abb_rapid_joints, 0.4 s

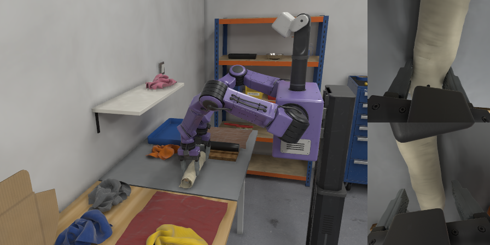R joints 108 19 57 98 -61 -71 3, 489 -45 63, 9 0 -100, 100 0 9, 79. L joints 116 10 37 92 -36 -58 -22, 492 86 34, -7 1 -100, -100 -1 7, 53. Torso joints 736. Base. Camera 102 1361 732, 29 -90 -32, -95 -30 -3
T_ROB_R: MoveAbsJ [107.8,18.8,56.8,97.9,-61.2,-70.6,2.8], vmax, fine, tool0;
T_ROB_R: g_MoveTo 78.8;
T_ROB_L: MoveAbsJ [116.3,10.2,36.9,91.8,-35.8,-57.9,-22.2], vmax, fine, tool0;
T_ROB_L: g_MoveTo 52.9;
Set_torso [735.9];
Set_base [0.0,0.0,0.0];

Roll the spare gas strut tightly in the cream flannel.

T_ROB_R: MoveAbsJ [112.6,16.1,49.1,111.3,-92.7,-61.7,29.2], vmax, fine, tool0;
T_ROB_R: g_MoveTo 69.8;
T_ROB_L: MoveAbsJ [105.0,8.1,41.7,70.8,-13.8,-85.4,-28.2], vmax, fine, tool0;
T_ROB_L: g_MoveTo 47.6;
